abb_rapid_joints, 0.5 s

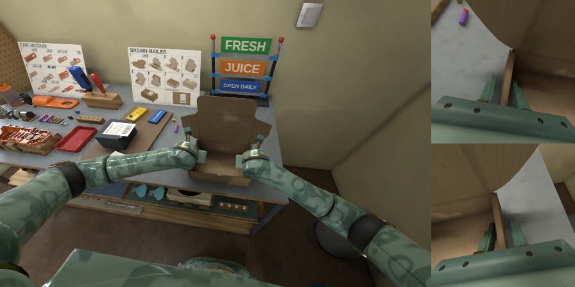R joints 45 20 -64 103 41 -105 96, 514 -81 809, 59 -5 -81, 0 -100 6, 30. L joints 53 35 -74 109 46 -96 99, 515 149 809, 59 5 -81, 0 -100 -7, 30. Torso joints 305. Base. Head 8 50. Camera 151 10 1337, 64 9 -76, 14 -99 0
T_ROB_R: MoveAbsJ [44.5,20.3,-64.4,102.9,40.8,-105.5,96.0], vmax, fine, tool0;
T_ROB_R: g_MoveTo 30.4;
T_ROB_L: MoveAbsJ [52.8,35.1,-74.3,108.6,45.7,-95.7,99.2], vmax, fine, tool0;
T_ROB_L: g_MoveTo 30.3;
Set_torso [305.4];
Set_base [0.0,0.0,0.0];
Set_head [8.0,50.1];

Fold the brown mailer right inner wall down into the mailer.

T_ROB_R: MoveAbsJ [44.0,19.7,-60.0,108.2,49.3,-116.0,98.7], vmax, fine, tool0;
T_ROB_L: MoveAbsJ [53.1,35.9,-72.8,112.0,50.3,-100.4,100.8], vmax, fine, tool0;
Set_torso [304.0];
